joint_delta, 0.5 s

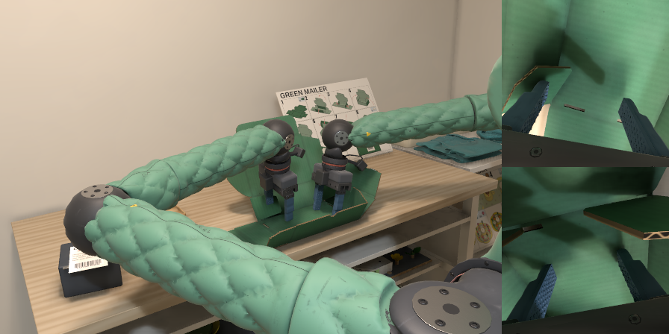R joints 103 45 -104 107 -77 73 -31, 753 -147 16, 0 21 -98, -100 0 0, 70. L joints 96 30 -90 102 88 -83 -17, 782 -13 51, 17 -11 -98, -99 -1 -17, 80. Torso joints 465. Base. Camera -189 614 566, 82 -47 -33, -51 -86 -5

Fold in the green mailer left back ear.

R495500497500495495499500 L511495511498508484503461 B500500500
